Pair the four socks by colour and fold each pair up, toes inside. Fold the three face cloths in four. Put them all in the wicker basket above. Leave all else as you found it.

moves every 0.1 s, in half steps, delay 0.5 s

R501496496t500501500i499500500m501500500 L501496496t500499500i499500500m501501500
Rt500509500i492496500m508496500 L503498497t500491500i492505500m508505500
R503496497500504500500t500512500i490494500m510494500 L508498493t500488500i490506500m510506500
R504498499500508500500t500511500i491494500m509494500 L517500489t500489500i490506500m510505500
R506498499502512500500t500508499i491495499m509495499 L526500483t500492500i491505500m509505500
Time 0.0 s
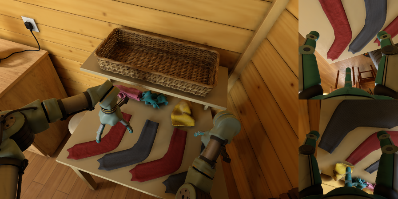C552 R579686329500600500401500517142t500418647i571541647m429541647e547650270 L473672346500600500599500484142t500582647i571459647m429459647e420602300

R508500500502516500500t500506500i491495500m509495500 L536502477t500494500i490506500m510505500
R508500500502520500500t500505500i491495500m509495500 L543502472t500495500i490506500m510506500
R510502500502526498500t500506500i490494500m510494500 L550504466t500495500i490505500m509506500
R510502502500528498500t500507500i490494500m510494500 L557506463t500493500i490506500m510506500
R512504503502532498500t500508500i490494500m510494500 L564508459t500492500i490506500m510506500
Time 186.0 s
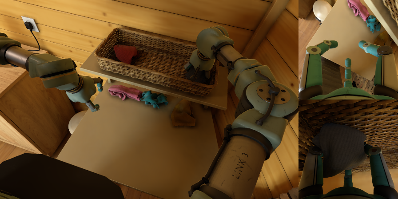C552 R563625396513590542443471577048t500463648i526515649m474515649e564564300 L457630355512591541557460572060t500538646i533481647m467481647e383573349

hold
hold
hold
hold
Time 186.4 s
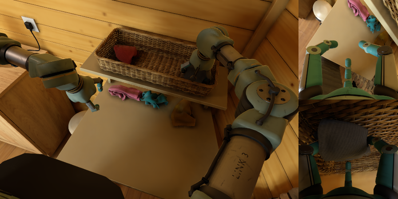C552 R563625396513590542443471577097t500443647i549528647m451528647e564564300 L457630355512591541557460572060t500538646i533481647m467481647e383573349

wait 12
R499496496
hold
hold
hold
hold
hold
hold
R498494498
hold
hold
hold
R497494495
R497492493
R495484493
R496478491
R494468489
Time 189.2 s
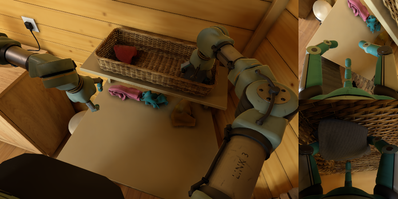C552 R563624396513590542443471577097t500443647i549528647m451528647e564564300 L457630355512591541557460572060t500538646i533481647m467481647e383573349

R493462486
R493456484
R491452484
R491448484
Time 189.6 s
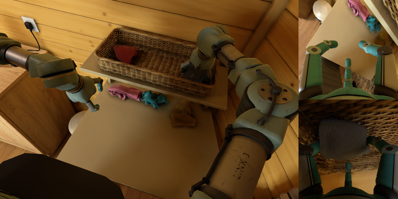C552 R563623395513590542443471577097t500443647i549528647m451528647e564563300 L457630355512591541557460572060t500538646i533481647m467481647e383573349

R489446483
R490446481
R492446482
R492448482
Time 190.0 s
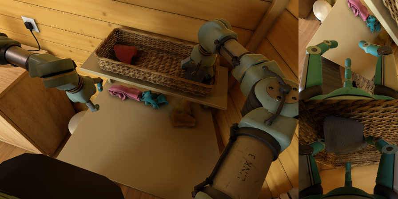C552 R562617394513590543443471577097t500443647i549528647m451528647e565560298 L457630355512591541557460572060t500538646i533481647m467481647e383573349

R491450484
R493456486
R492462488
R494468489
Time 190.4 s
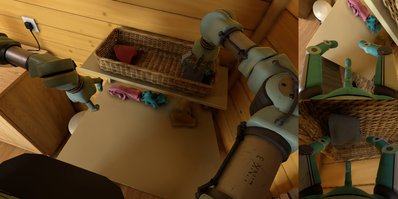C552 R560609391513590543443471577097t500443647i549528647m451528647e566555296 L457630355512591541557460572060t500538646i533481647m467481647e383573349

R494476490
R495484493
R497490495
hold
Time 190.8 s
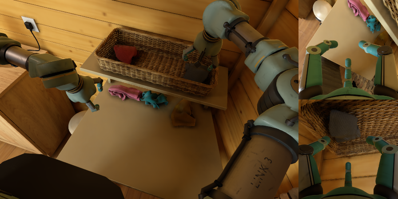C552 R559602389513590543443471577097t500443647i549528647m451528647e567551295 L457630355512591541557460572060t500538646i533481647m467481647e383573349

hold
hold
hold
hold
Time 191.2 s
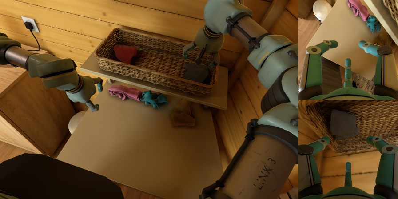C552 R559598388513590542443471577097t500443647i549528647m451528647e567549294 L457630355512591541557460572060t500538646i533481647m467481647e383573349

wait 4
R496498491t500503500i498499500m501499500e498496500
R492498482t500511500i491495500m509495500
R485496466500498498500t500512500i489494500m510494500
R478498450498496498500t500509500i489494500m510494500
R471498436498494498500t500511500i490494500m510494500
R467498427497494497500t500512500i490494500m510494500
R462500418497492497500t500512500i490494500m510494500
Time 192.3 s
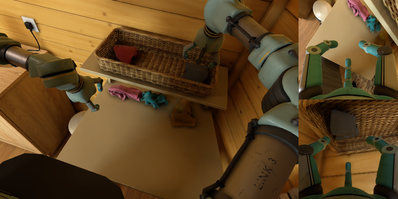C552 R559598388513590542443471577095t500445647i548528647m452528647e567548294 L457630355512591541557460572060t500538646i533481647m467481647e383573349

R461500414497492497500t500505500i493496500m507496500
R458500411497490497500t500510497i488493496m512493496
R457500413497490497500t500504500i497499500m503499500
R458500417495490497500t500508498i491495497m509495497
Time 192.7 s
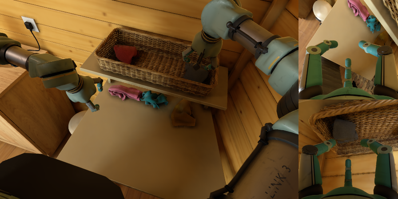C552 R555598380513590542441472576065t500460647i535520647m464521647e571546289 L457630355512591541557460572060t500538646i533481647m467481647e383573349

R461502424495490497500t500518493i479488490m521488490
R467502436495490495500t500504499i496497499m504497499
R471504447495488495500t500493503i508505504m492504504
R476506458495486495500
